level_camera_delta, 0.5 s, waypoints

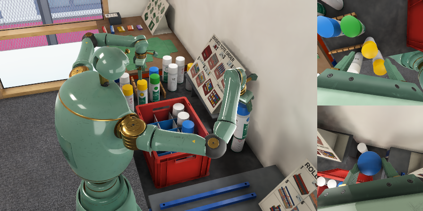R 388 846 1018, 38 89 25, 65 -7 -76, 63. L -96 1000 1504, 1 100 0, -16 0 -99, 86. Base. Camera 1264, 0 64 77, 100 -1 0

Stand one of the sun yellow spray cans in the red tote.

R378475504500464495490 L500500500500500500500 B500500500
